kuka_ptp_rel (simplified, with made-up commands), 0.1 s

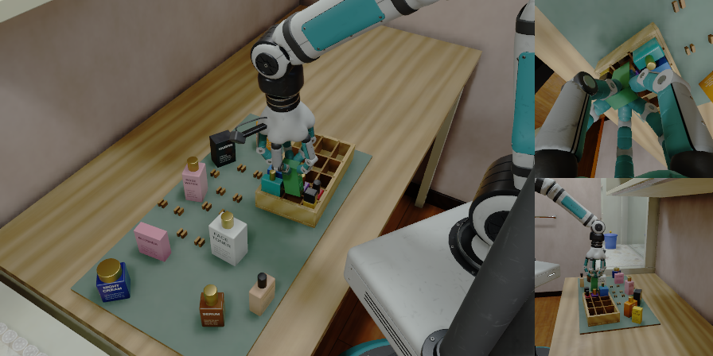R joints -33 6 123 -8 55 88, 408 191 918, -1 -14 -99, 63 -77 10, 14, tips 0 -18 146, 22 -7 145, 7 12 144, -7 12 144, -23 -7 145. Torso joints 581. Base. Camera -215 538 1545, 66 -31 -69, -42 -91 1

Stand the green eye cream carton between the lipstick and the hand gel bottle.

GRIP(0.0)
SET_middle({middle_x 1.1, middle_y -0.1, middle_z 0.0})
SET_ring({ring_x -1.1, ring_y 0.0, ring_z 0.0})
SET_little({little_x 0.0, little_y -1.0, little_z -1.0})
